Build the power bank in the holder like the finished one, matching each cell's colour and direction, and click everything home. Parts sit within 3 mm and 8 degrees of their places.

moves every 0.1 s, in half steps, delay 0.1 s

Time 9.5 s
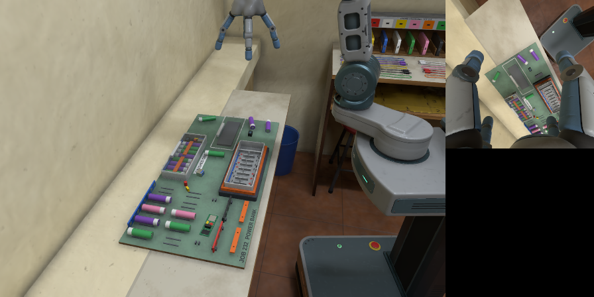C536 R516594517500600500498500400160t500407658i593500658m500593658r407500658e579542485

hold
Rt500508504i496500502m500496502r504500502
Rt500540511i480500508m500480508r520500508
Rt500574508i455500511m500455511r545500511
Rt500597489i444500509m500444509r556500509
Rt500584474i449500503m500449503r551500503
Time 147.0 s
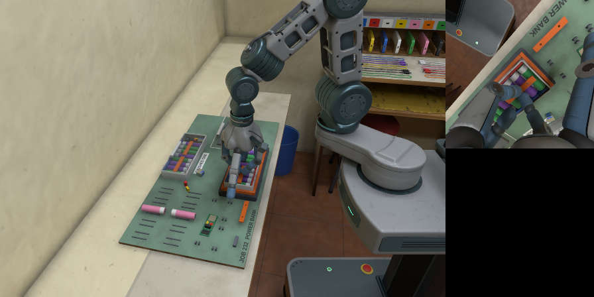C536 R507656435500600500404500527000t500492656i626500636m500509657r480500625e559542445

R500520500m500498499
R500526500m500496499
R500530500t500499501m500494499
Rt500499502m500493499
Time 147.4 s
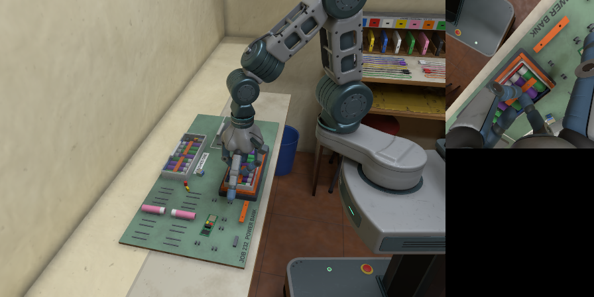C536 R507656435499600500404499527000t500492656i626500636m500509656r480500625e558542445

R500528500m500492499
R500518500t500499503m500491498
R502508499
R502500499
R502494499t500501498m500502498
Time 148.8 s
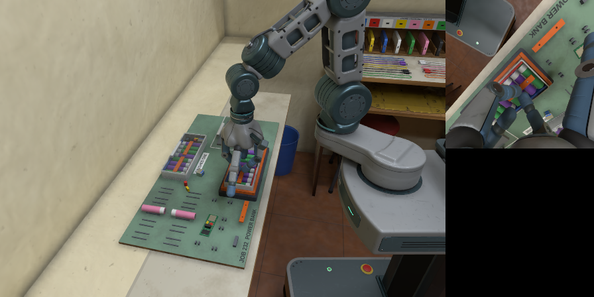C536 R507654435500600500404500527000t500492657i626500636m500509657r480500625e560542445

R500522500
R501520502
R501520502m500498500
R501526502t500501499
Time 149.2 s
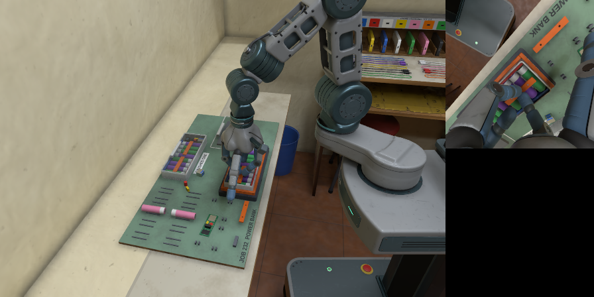C536 R507656435500600500404500527000t500492657i626500636m500508656r480500625e559542445

R501532502t500502499m500497500
R503538501m500497500
R503542501t500504500
R503544501t500505500m500497501
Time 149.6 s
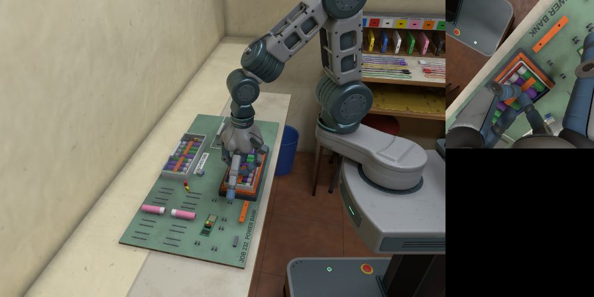C536 R507656435499600500404499527000t500491656i626500636m500507656r480500625e558542445

R496502500500500500500
hold
Rt500500499m500499499
Rt500499498m500499498
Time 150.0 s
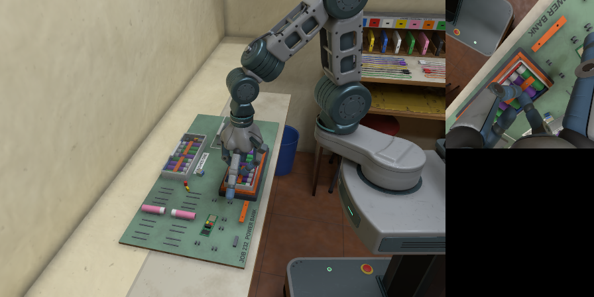C536 R507656435499600500404499527000t500493657i626500636m500508658r480500625e559542445

R496508502
hold
R500504500
R500500500t500501501
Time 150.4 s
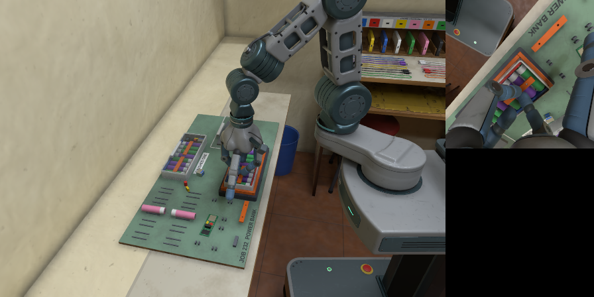C536 R506656435499600500404499527000t500491655i626500636m500508656r480500625e559542445

Rt500502502
R502496499501500497500t500502503
R504492500t500502502
R503498501t500501500
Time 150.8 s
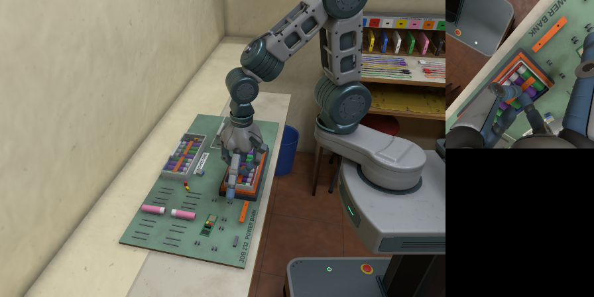C536 R507655435500600500404500527000t500493659i626500636m500509657r480500625e560542445

R503506501500498500500t500500498
hold
hold
Rt500499499
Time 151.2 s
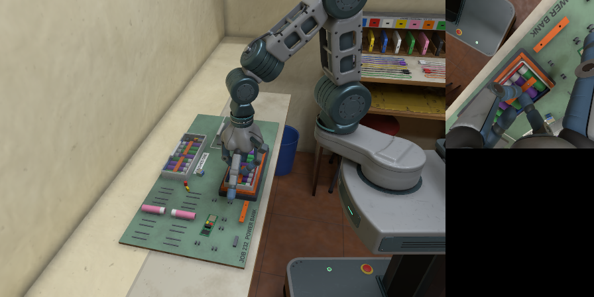C536 R507656435500600500404500526000t500491657i626500636m500509657r480500625e559542445

Rt500500499
hold
R500504500t500501500
R500506500
R500506500
Rt500502500m500498500
R502506499
Rt500503499m500497499
R500504500t500504498
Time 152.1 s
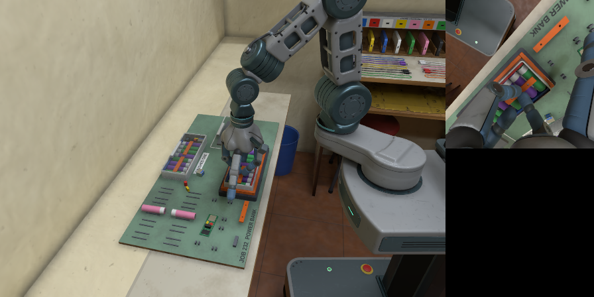C536 R507656435500600500404500526000t500492657i626500636m500508657r480500625e559542445

R502504499m500496498
R499502498t500504497
R497500499
R498500501t500499500m500499499
R501498502
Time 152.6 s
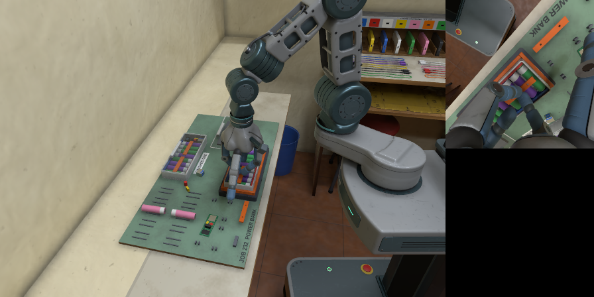C536 R507656435500600500404500526000t500492656i626500636m500508657r480500625e559542445

R502498504
R501502502t500501500
R500504500m500499500
R500506500
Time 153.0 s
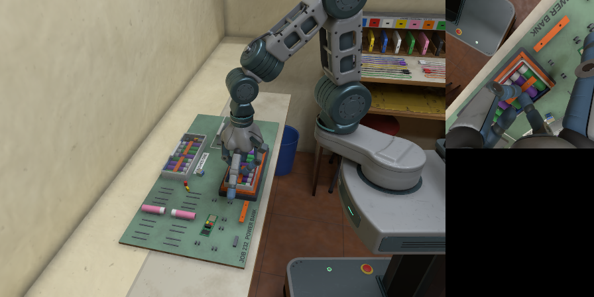C536 R507656436500600500404500526000t500491657i626500636m500508656r480500625e559542445

R500506500
Rt500502499
Rm500498499
R500504500t500503499m500497498
R502502499m500496498
hold
R503500496m500495497
hold
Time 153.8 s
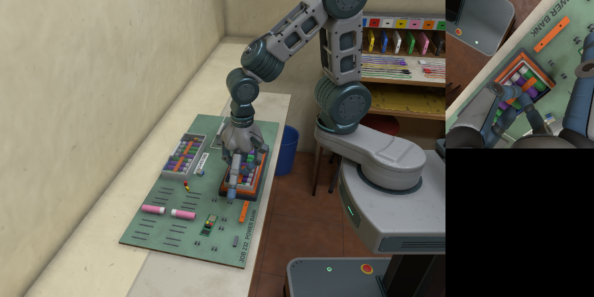C536 R507656435500600500404500526000t500492657i626500636m500508656r480500625e560542445

R499500498t500499500m500499500
R498498496
R497500495
R498502496t500501500
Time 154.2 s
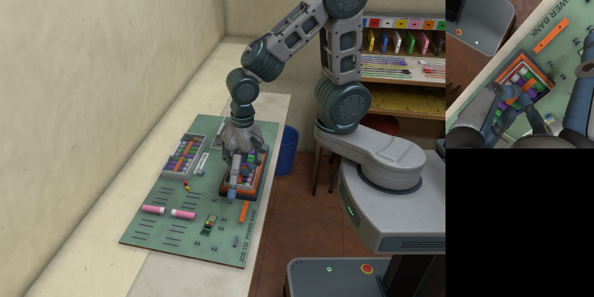C536 R507656435500600500404500526000t500491657i626500636m500508657r480500625e559542444

R498504501m500499499
R500506500m500499499
R500506500t500501499m500499499
hold
R501504502t500502498m500498500
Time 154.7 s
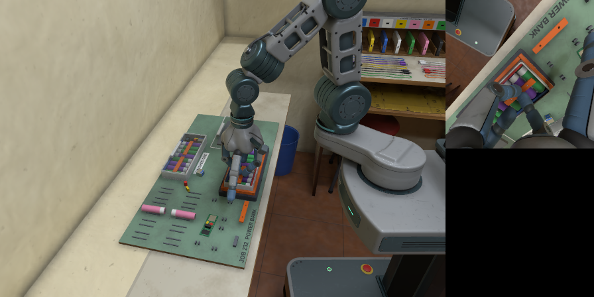C536 R507656435500600500404500526000t500491657i626500636m500507656r480500625e559542444

R501502502t500503498
R500500500
R500504500t500502500m500499501
Rt500501500
R500506500
R500508500m500501500
hold
R500506500m500503499
Rt500502499m500504500
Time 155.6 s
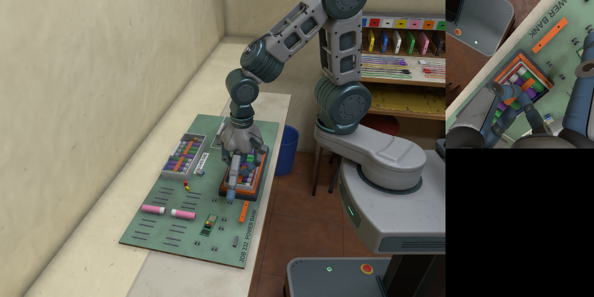C536 R507656435500600500404500526000t500491657i626500636m500507656r480500625e559542444

R500504500t500503499
R500504500t500503499
R497502504t500503499m500499501
Rm500497501
R498502501m500495501
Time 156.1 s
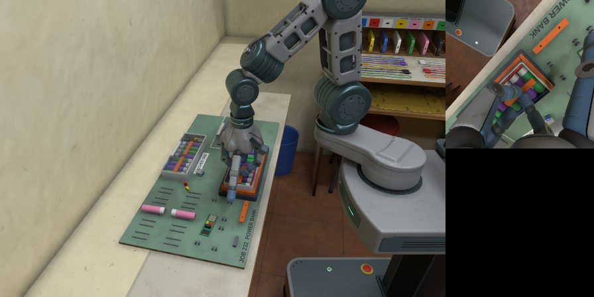C536 R507656435500600500403500526000t500492657i626500636m500510656r480500625e559542444

R500504500m500496500
R500506500t500502499m500495498
Rm500495497
Rm500495495
R500504504
R499504507m500495495
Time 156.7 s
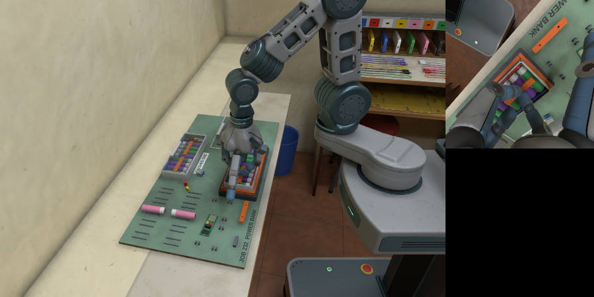C536 R507656435500600500404500526000t500492657i626500636m500508656r480500625e559542444

R499502507m500498499
R499500507t500502499m500499500
R499502507
Rt500501499
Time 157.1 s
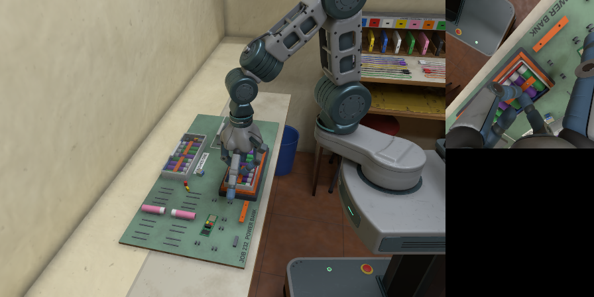C536 R507656436500600500403500526000t500492656i626500636m500509656r480500625e559542445

R500504504m500498500
R500506504
Rt500501500
Rt500501501
hold
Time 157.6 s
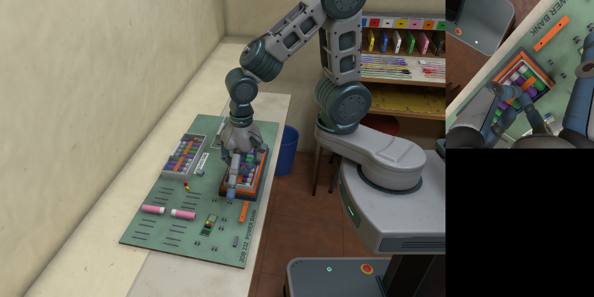C536 R507656436500600500403500526000t500492657i626500636m500509657r480500625e559542445

Rt500500501
hold
hold
Rt500499500
hold
Rt500498500
hold
hold
Rm500499499
Rt500500501
hold
Rt500501502
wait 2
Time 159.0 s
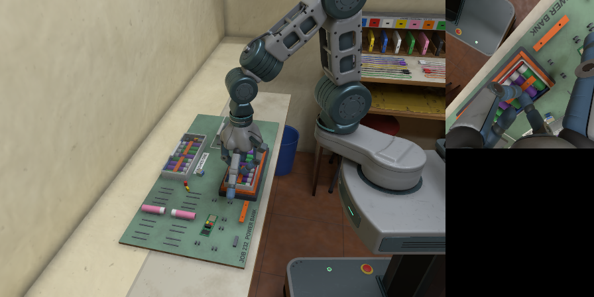C536 R507656436500600500403500526000t500493657i626500636m500509657r480500625e559542445

Rt500499500
Rt500498499
R500506504t500498498
Rt500497498
Rt500498499
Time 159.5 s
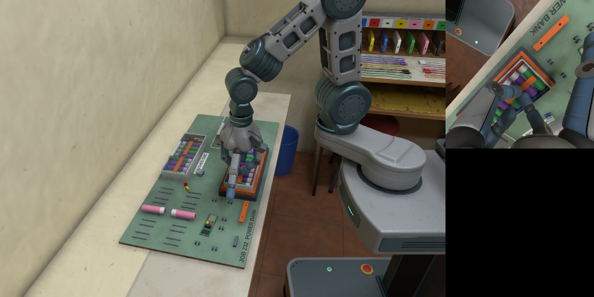C536 R506656436500600500403500526000t500491655i626500636m500509657r480500625e559542445

R501504502t500499501
Rt500501503
R500504500t500502504m500498499
Rt500502504
R498508501t500501503m500498499
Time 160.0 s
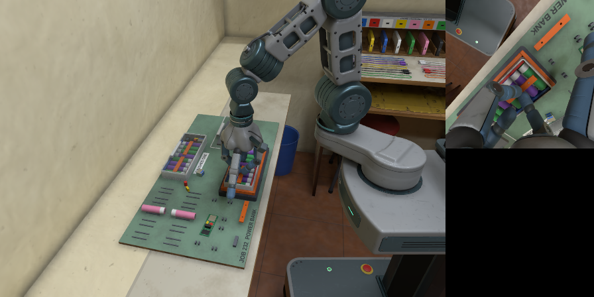C536 R507656436500600500404500526000t500493657i626500636m500509657r480500625e559542445

Rt500499501
R496508502t500497499
Rt500495497
R496506502t500492497
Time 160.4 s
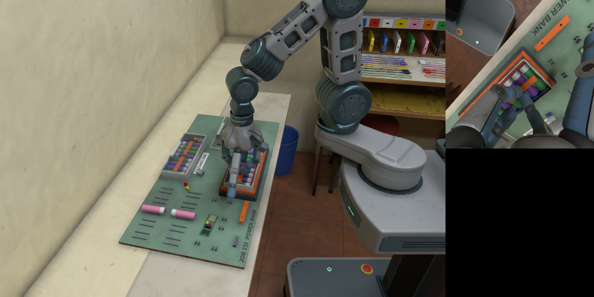C536 R507656436500600500403500526000t500493658i626500636m500510657r480500625e559542445

R498502501t500494496m500498499
R500502500t500497498
Rt500503501
R500504500t500505503
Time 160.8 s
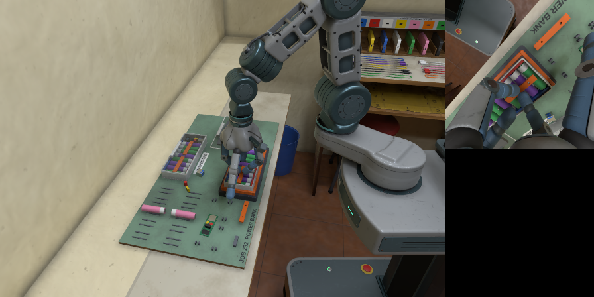C536 R507656436500600500404500526002t500487654i626500636m500508656r480500625e559542445

R500506500m500499500
R500506500t500504502
R498510501t500505501m500497499
R497508499t500505501m500495498
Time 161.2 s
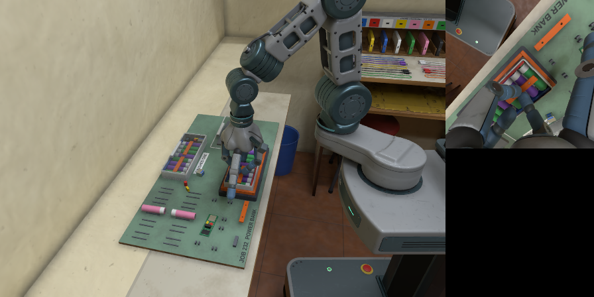C536 R507656436500600500403500526000t500492657i626500636m500509657r480500625e559542445

R496508500m500493497
R496506502t500502499m500492496
R496506502t500501497m500496498
R498506501t500499495m500498498
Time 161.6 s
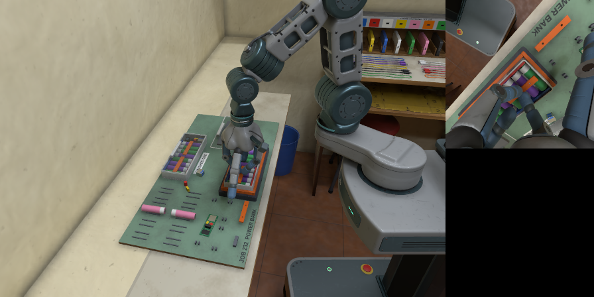C536 R507656436500600500403500526000t500493658i626500636m500509657r480500625e559542445

Rt500498495m500499499
Rm500499499
Rt500501501m500499499
R503504501m500499500
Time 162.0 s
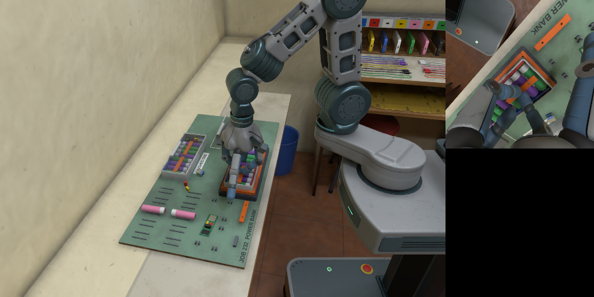C536 R507656436500600500404500526000t500490654i626500636m500507656r480500625e559542445

Rt500502502
R502506499t500502501m500499501
R500508500t500502502
Rt500502502m500498500
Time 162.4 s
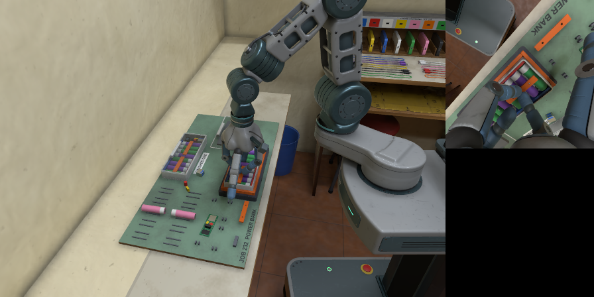C536 R507656436500600500404500526000t500492656i626500636m500508656r480500625e559542445

R500510500t500502501m500497500
Rm500496499
Rt500500499m500495497
R500508500
R500506500
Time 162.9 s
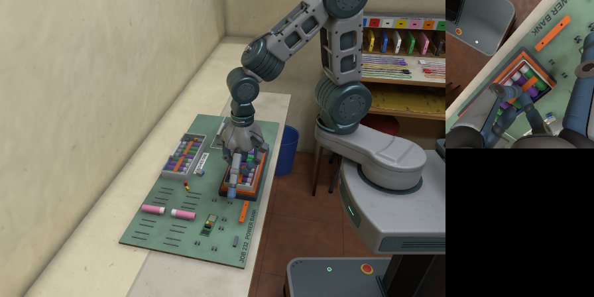C536 R507656436500600500404500526000t500493657i626500636m500508657r480500625e559542445

Rt500500499m500499499
Rt500499499
R496504497m500497498
R495504494m500497498
R494500496m500497498
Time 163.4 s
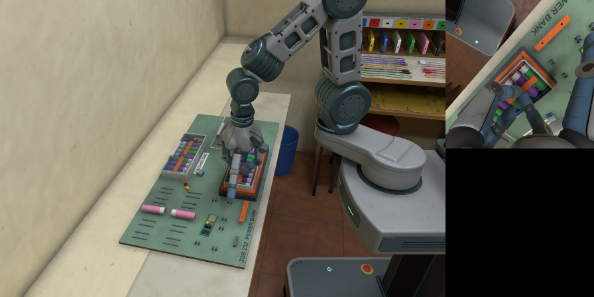C536 R507656436500600500404500526000t500491656i626500636m500508656r480500625e559542445

R500500500t500502500m500497498
R503502501t500503501m500498500
R503504501t500504501m500499500
R501506502m500499500
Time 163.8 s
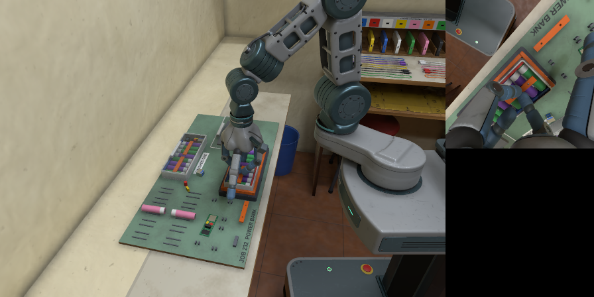C536 R507656436500600500404500526000t500493657i626500636m500508656r480500625e559542445

R499508503
Rt500500499m500498499
R496506502t500498498m500498499
Rt500497498
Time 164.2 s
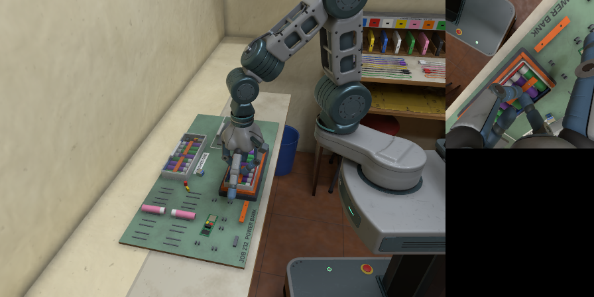C536 R507656436500600500403500526000t500493657i626500636m500509657r480500625e559542445

Rt500497498m500498499
hold
Rt500501501m500499500
R501500502m500500501
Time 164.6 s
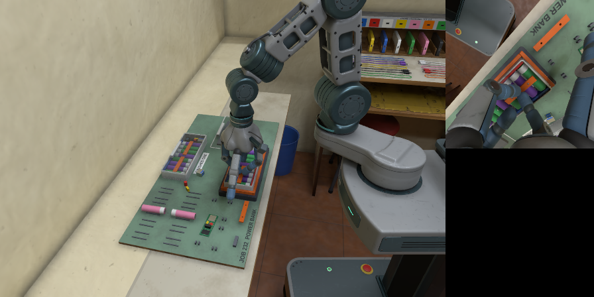C536 R507656436500600500404500526000t500489655i626500636m500507655r480500625e559542445

hold
R501504502t500504501m500500501
Rt500505500
R500506500t500506499
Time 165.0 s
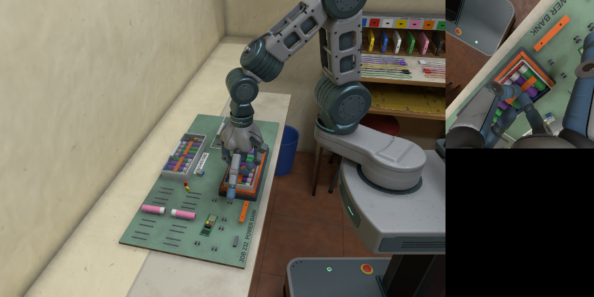C536 R507656436500600500403500526000t500492658i626500636m500508657r480500625e559542445

hold
Rt500505497m500499498
R496506502t500504495m500498497
R497502504
Rt500499500m500498500
R498500501
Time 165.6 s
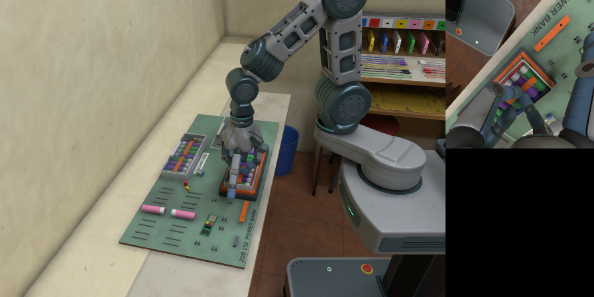C536 R507656436500600500403500526000t500493655i626500636m500509656r480500625e559542445

R500498500
R502500499t500499501
R502504499
R502506499m500499499
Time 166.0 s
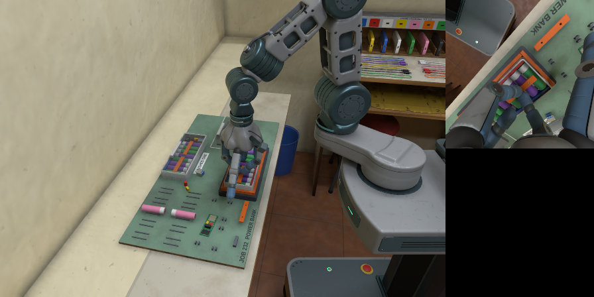C536 R507656436500600500404500526000t500492657i626500636m500509657r480500625e559542445

hold
R500506500t500499500
hold
R500506500
Rt500498501m500497499
Rt500498502m500496498
Rm500495498
Rm500494497
Rt500497502m500497499
R502504499m500499499
R504502498t500497502
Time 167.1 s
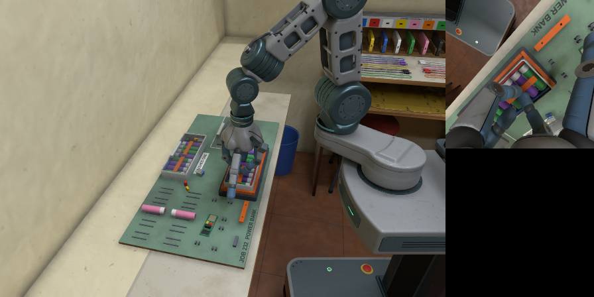C536 R507656436500600500404500526000t500492657i626500636m500508657r480500625e559542445

R504500498
R501496497
R503496496t500501499m500497499
R502500499t500502498
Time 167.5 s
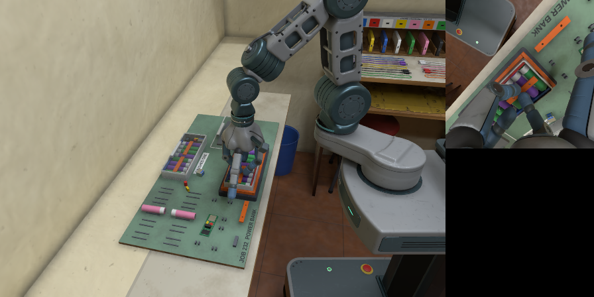C536 R508655436500600500404500526000t500490658i626500636m500508656r480500625e560541445

R502504499m500498500
R500506500t500502499m500499500
R500508500m500501501
Rm500502501
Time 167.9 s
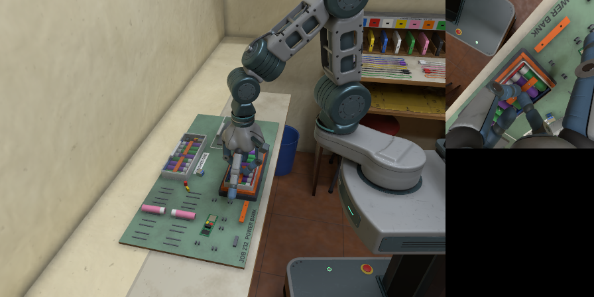C536 R507656436499600500404499526000t500490658i626500636m500506655r480500625e560541445

R502506499m500504502
Rm500506503
Rm500507504
Rm500508504
Rm500509505
hold
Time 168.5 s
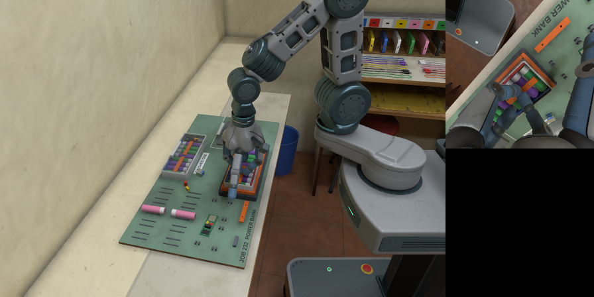C536 R508656436500600500404500526000t500491657i626500636m500507656r480500625e560541445

Rm500509506
R500506500
R500504500m500510506
R501504502
R500504500m500511504
R499502498m500511503
